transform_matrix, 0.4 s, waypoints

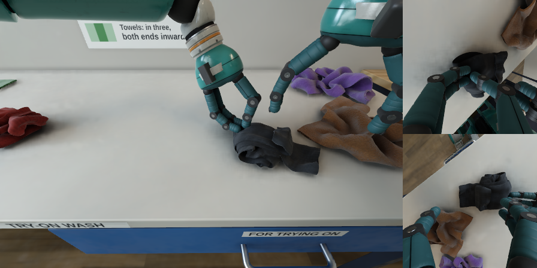R 394 -177 924, 0 -1 -100, 48 87 -1, 110, tips 0 -64 146, 12 63 147, -12 63 147. L 458 -81 854, -27 -47 -84, -42 -73 54, 0, tips 0 9 144, 12 -7 146, -12 -8 145. Base. Head 0 40. Camera 193 0 1048, 77 0 -64, 0 -100 0
right matrix: -0.875 0.484 -0.004 0.394 0.484 0.875 -0.005 -0.177 0.001 -0.007 -1.000 0.924; gripper: 0.110; thumb: 0.000 -0.064 0.146; index: 0.012 0.063 0.147; middle: -0.012 0.063 0.147
left matrix: 0.865 -0.424 -0.268 0.458 -0.502 -0.729 -0.466 -0.081 0.002 0.537 -0.843 0.854; gripper: 0.000; thumb: 0.000 0.009 0.144; index: 0.012 -0.007 0.146; middle: -0.012 -0.008 0.145
base: 0.000 0.000 0.000
head: -0.001 0.700

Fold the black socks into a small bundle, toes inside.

right matrix: -0.875 0.484 -0.004 0.394 0.484 0.875 -0.004 -0.177 0.001 -0.005 -1.000 0.923
left matrix: 0.865 -0.424 -0.268 0.459 -0.501 -0.729 -0.466 -0.081 0.002 0.537 -0.843 0.851; thumb: 0.000 0.008 0.144; index: 0.012 -0.005 0.146; middle: -0.012 -0.007 0.146
